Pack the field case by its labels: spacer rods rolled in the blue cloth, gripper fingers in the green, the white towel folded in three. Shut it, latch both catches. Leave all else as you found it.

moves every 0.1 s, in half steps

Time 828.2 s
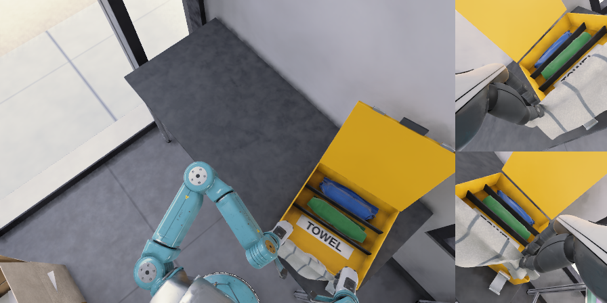C567 R576778254500600500560500580000t515538626i521552626m504552626e598750176 L531778288500600500436500423000t517464625i521449626m503452626e467729327

B496472508
B498481505
B499490503
hold
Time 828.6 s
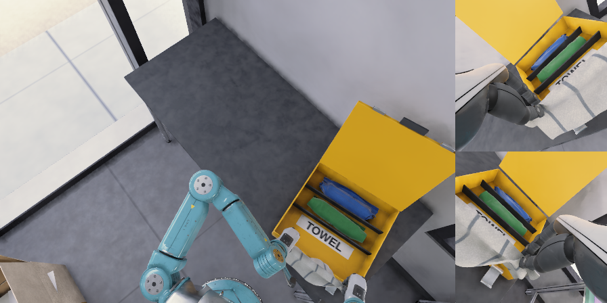C567 R580778250500600500559500581000t515538626i521552626m504552626e605750171 L535778284500600500437500422000t517464625i521449626m503452626e472729320

hold
hold
hold
hold
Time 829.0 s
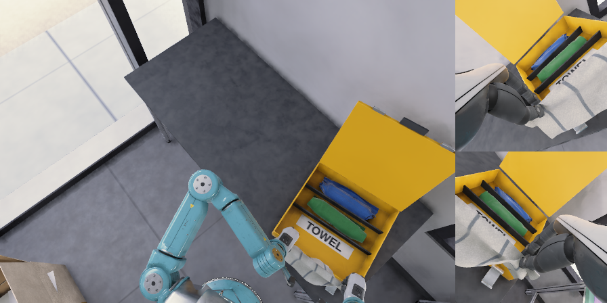C567 R580778250500600500559500581000t515538626i521552626m504552626e605750171 L535778284500600500437500422000t517464625i521449626m503452626e471729321

hold
hold
hold
hold
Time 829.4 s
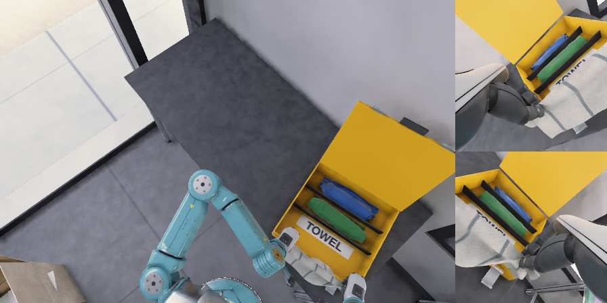C567 R580778250500600500559500581000t515538626i521552626m504552626e605750171 L535778284500600500437500422000t517464625i521449626m503452626e471729321

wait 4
R498506496498500502500 L498506496498500502500
R496512492494500504500 L496512492496500504500
R497518486492500506500 L495518488492500506500
R495524484490498507500 L495522484490500507500
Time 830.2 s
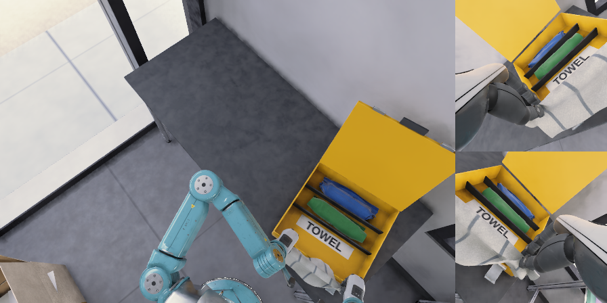C567 R579780249499600497559503581000t515538626i521552626m504552626e605750171 L534780283498600498437497422000t517464625i521449626m503452626e472730321

R495526484490498507500 L495526484490500507500
R495528484490500507500 L495528484492500508500
R497530488492500506500 L495530488494500506500
R498530494496500504500 L496530494494500504500
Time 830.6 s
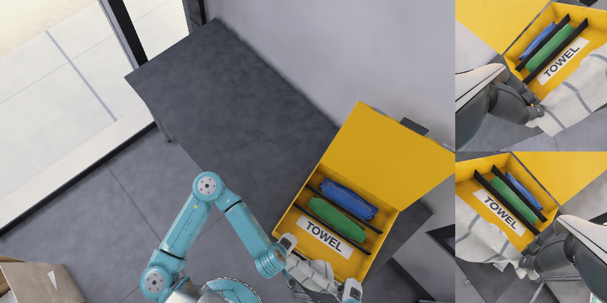C567 R578787245493599489558513581000t515538626i521552626m504552626e605752169 L533786279492599490438487423000t517464625i521449626m503452626e474734320

R500530498498500502500 L498530498
R500532500498500502500 L502530502
R506528506 L506528506
R509522513 L509522515
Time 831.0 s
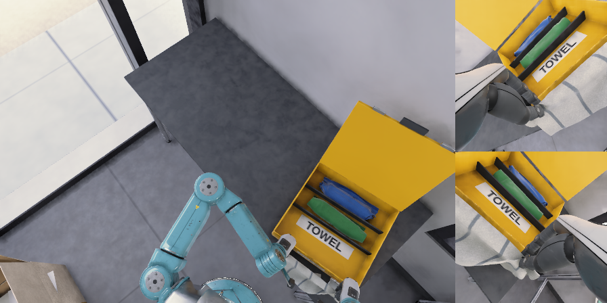C567 R578792245491599488557515580000t515538626i521552626m504552626e604755168 L533792279491599489438486423000t517464625i521449626m503452626e474738321

R515514519 L513516521
R517510523502500498500 L517510523
R519508525 L519508525502500500500
R521508525 L518508527e496498502
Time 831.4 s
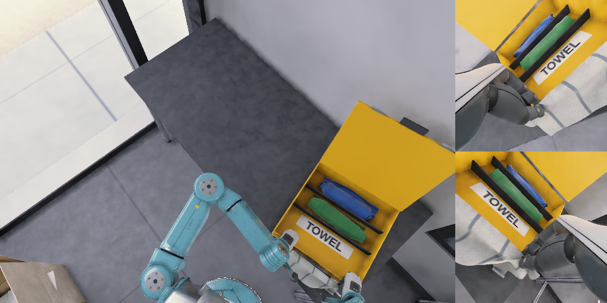C567 R582796250492599489558514581000t515538626i521552626m504552626e604757170 L537796284491599489438486423000t517464625i521449626m503452626e473740321

R520508527 L518508527502500498500e496498502
R518510527502500498500 L518508527e498502502
R519512525 L519512525e498506502
R519512523 L519512525
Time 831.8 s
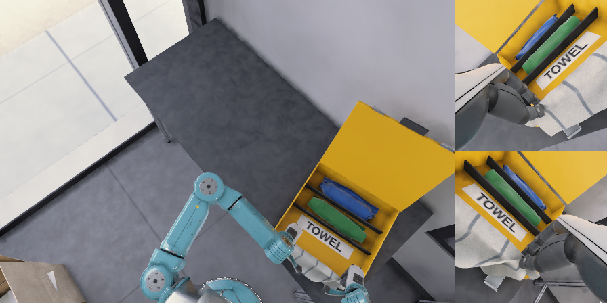C567 R586798256493599489558513581000t515538626i521552626m504552626e604758174 L541798290492599490438487423000t517464625i521449626m503452626e472741322

R519512523 L519512525
R519514525 L517514525
R517512523502500500500 L517514523502500498500
R515510519 L513510519
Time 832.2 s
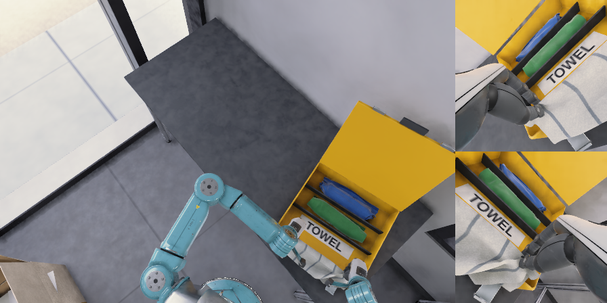C567 R590801261493599490558513581000t515538626i521552626m504552626e604760177 L545801295492599490438488423000t517464625i521449626m503452626e472742322

R511508513 L509508513
R508506508 L507506510
hold
R502500502
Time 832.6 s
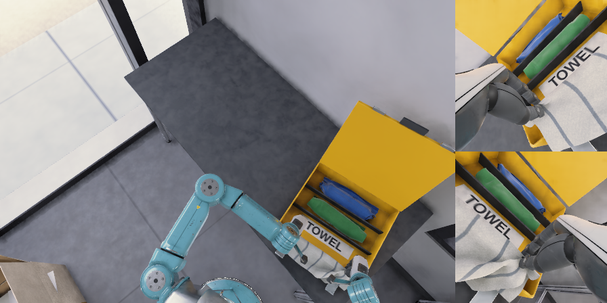C567 R592802263493599490558512581000t515538626i521552626m504552626e604761178 L546802297492599491438488423000t517464625i521449626m503452626e472743322

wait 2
R500500500
hold
R498500500
L498500502
hold
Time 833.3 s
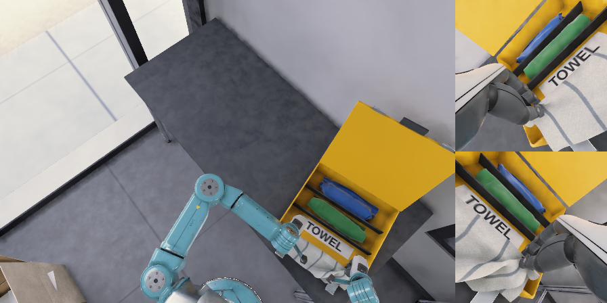C567 R592802263493599490558512581000t515538626i521552626m504552626e604761178 L546802297492599491438488423000t517464625i521449626m503452626e472743322

hold
hold
hold
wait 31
R502502502500494498500 L502500502
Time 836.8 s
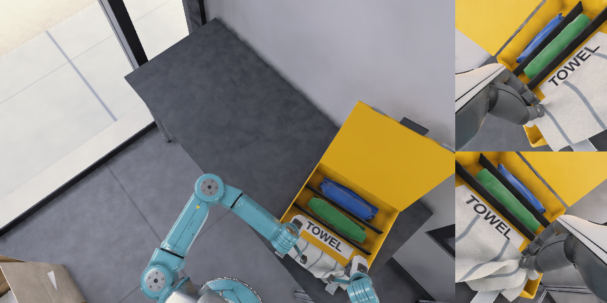C567 R591802263493599490558512581000t515538626i521552626m504552626e604761178 L546802297492599491438488423000t517464625i521449626m503452626e472743322

R504502506500486498500 L504502506
R506504508500480500500 L506504508
R507506510500476500500 L505506510500498500500
R509508511500474500500e502492496 L507508510
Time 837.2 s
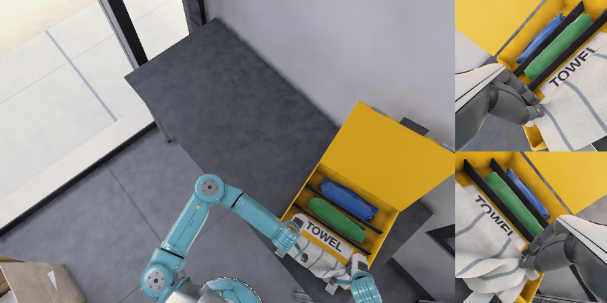C567 R592803264495599489548512587000t515538626i521552626m504552626e604761178 L547802299492599491438488423000t517464625i521449626m503452626e472744322

R509508511500472500500 L507508510
R509508511500472500500 L509510513498500500500
R509510513498474500500 L509512515
R509512513498476502500 L507512512498500502500
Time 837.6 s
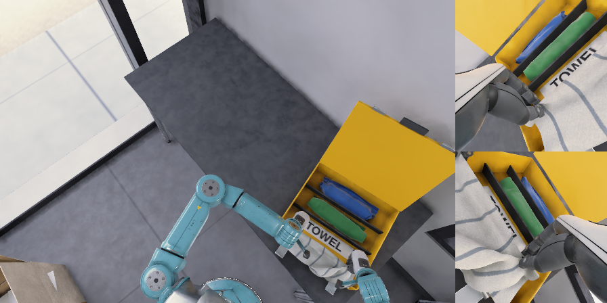C567 R595805267497599488527513595000t516538626i521552626m504552626e604760179 L549805301492599490438487423000t517464625i521449626m503452626e473745321

R509512511498478502500 L507510512
R508510508498484500500 L506508508
R504508506500490500500 L504506506
R502504502500494500500 L502504504
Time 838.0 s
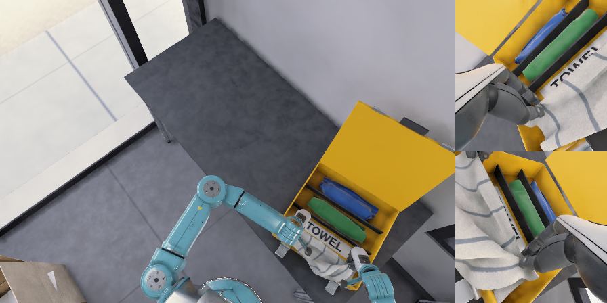C567 R596807269498599486515514598000t516538626i521552626m504552626e604761180 L551807303491599489438486423000t517464625i521449626m503452626e473746321

hold
hold
hold
hold
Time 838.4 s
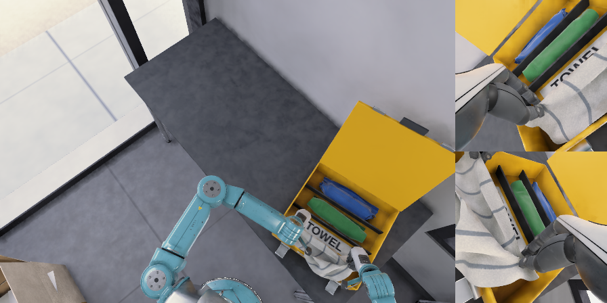C567 R596807269498599486514514598000t516538626i521552626m504552626e604761180 L551807303492599489438486423000t517464625i521449626m503452626e473747321

hold
hold
hold
hold
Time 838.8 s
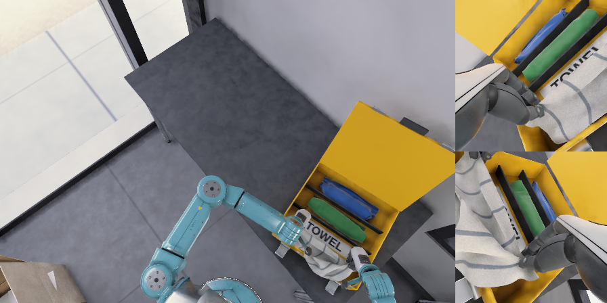C567 R596807269498599486514514598000t516538626i521552626m504552626e604761180 L551807303492599489438486423000t517464625i521449626m503452626e473747321

hold
hold
hold
hold
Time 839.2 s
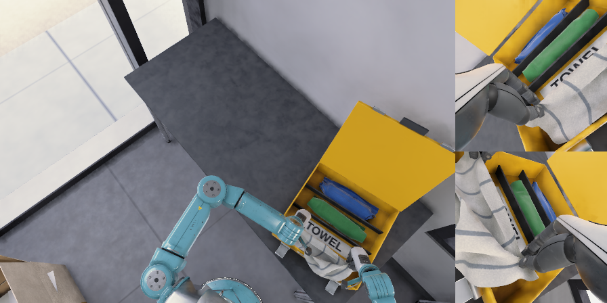C567 R596807269498599486514514598000t516538626i521552626m504552626e604761180 L551807303492599489438486423000t517464625i521449626m503452626e473747321

hold
hold
hold
hold
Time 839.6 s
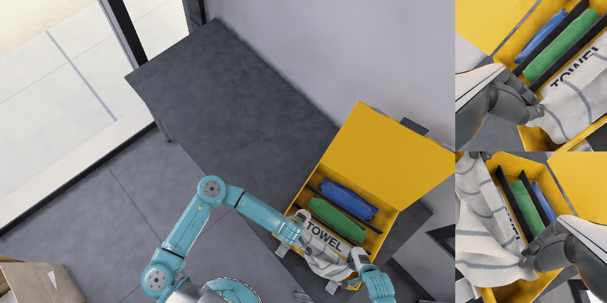C567 R596807269498599486514514598000t516538626i521552626m504552626e604761180 L551807303492599489438486423000t517464625i521449626m503452626e473747321

R500500500
hold
hold
R498488498502504500500 L498488498
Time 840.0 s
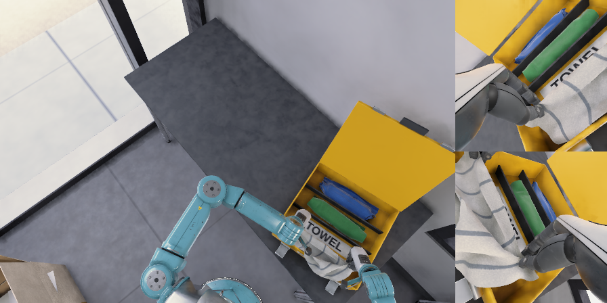C567 R596807269498599486514514598000t516538626i521552626m504552626e604761180 L551807303492599489438486423000t517464625i521449626m503452626e473747321

R496476494504510498500 L494476496502500498500e496480502
R495464490506516498500 L492464492506500494500
R493456488508518498500 L493456488506500494500
R493452488508520496500 L491452487506500494500
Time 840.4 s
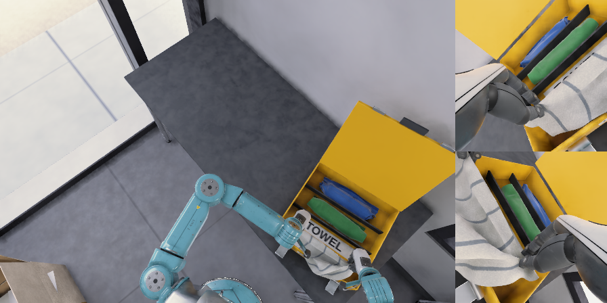C567 R595801268498599490523510597000t516538626i521552626m504552626e604758177 L550801302494600492438490422000t517464625i521449626m503452626e473742321

R493450490508520496500 L493450490508500494500
R491448489508518498500 L493450490508500494500
R493450490508516498500 L493448490506500494500
R492450492508516496500 L493448490506500496500e498466498
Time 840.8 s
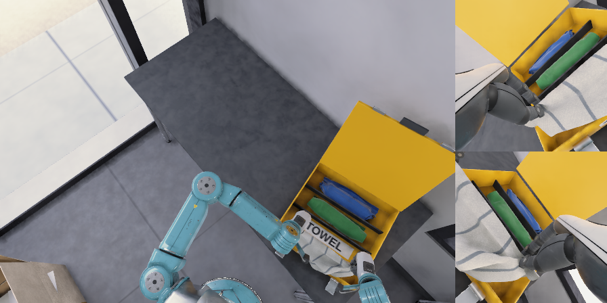C567 R593789266499600498538502593000t515538626i521552626m504552626e605755175 L548789300499600498438498422000t517464625i521449626m503452626e471737322

R492450492508516496500 L492448492506500496500e496464498
R495448490508514496500 L494450492508500494500e498468496
R494448492508514494500 L494450492508500494500
R494450494508512494500 L494450492506500494500
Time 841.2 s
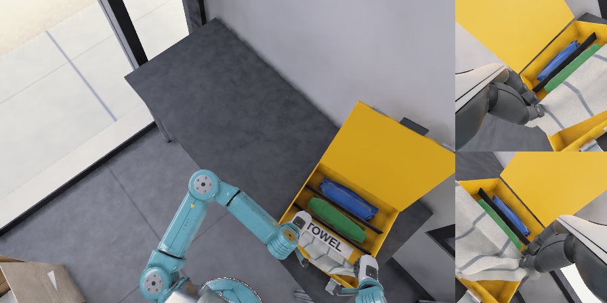C567 R592778264503600504548495587000t515538626i521552626m504552626e605751175 L547778298503600504438505422000t517464625i521449626m503452626e471730321

R494450496508510496500 L496448494506500494500
R496450498506506496500 L498450498506500494500
R500448500506504496500 L500448498506500496500
R502448500506504496500e502474504 L500448502506500496500
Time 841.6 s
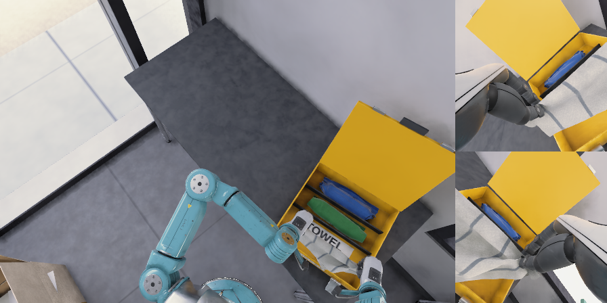C567 R591768263506599509552489584000t515538626i521552626m504552626e605748176 L546768297507599508438511422000t517464625i521449626m503452626e470724320

R500448500506504496500 L500448502508500494500
R500450500506504494500 L500450502508498494500t502467485
R500450502506502494500 L502452502506500494500e497470490
R502454502506502496500 L502454502504500496500
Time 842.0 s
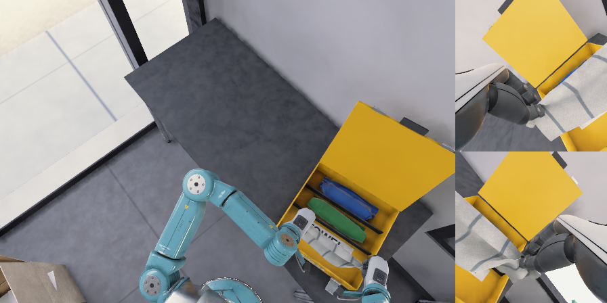C567 R592755264510598514554482582000t515538626i521552626m504552626e606743178 L547755298511598514439518423000t518465625i521449626m503453625e469718318

R502460502506502496500 L500462502504500496500
R502470502 L502470500504500496500
R500480500504502498500 L500478500504500498500
R500490500
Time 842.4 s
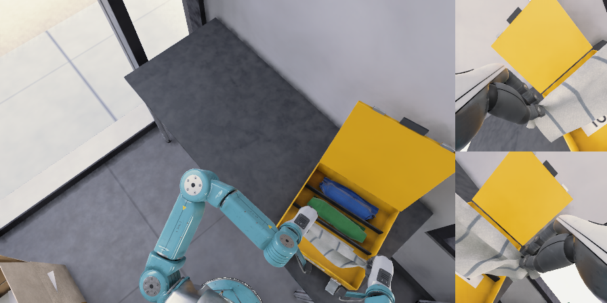C567 R592748264512598518555478581000t515538626i521552626m504552626e606740179 L547748298514598517439522424000t518464625i521449626m503454625e469714317

L500498502
hold
hold
hold
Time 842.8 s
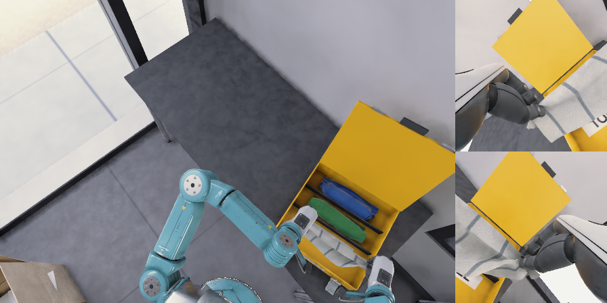C567 R592748264513598518555478580000t515538626i521552626m504552626e606740179 L547748298514598517439522424000t518465625i521450626m503454625e468714317

hold
hold
hold
L500500500
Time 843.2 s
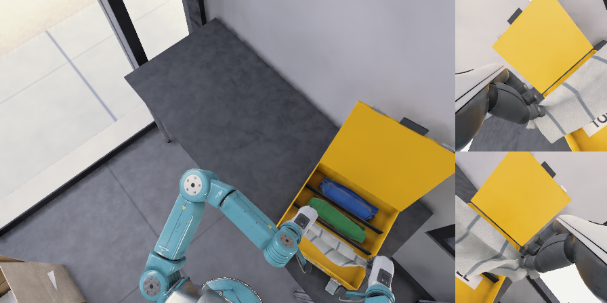C567 R592748264513598518555478580000t515538626i521552626m504552626e606740179 L547748298513598517439522424000t519465625i521450626m503454625e469714317

hold
hold
hold
hold
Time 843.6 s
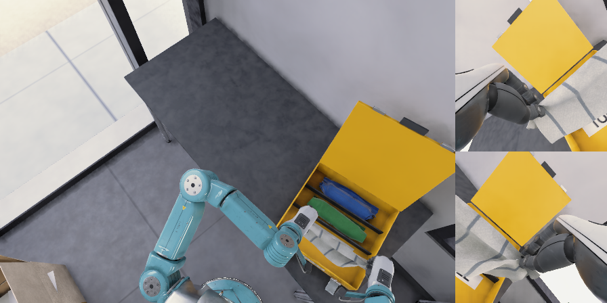C567 R592748264513598518555478580000t515538626i521552626m504552626e606740179 L547748298513598517439522424000t519465625i521450626m503454625e469714317

hold
hold
hold
B501502500
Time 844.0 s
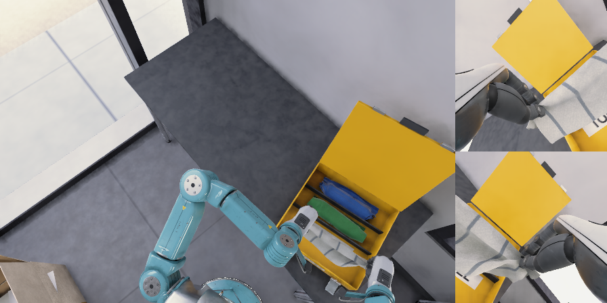C567 R592748264513598518555478580000t515538626i521552626m504552626e606740179 L547748298513598517439522424000t519465625i521450626m503454625e469714317

B502509500
B505519501
B509530502
B511540502
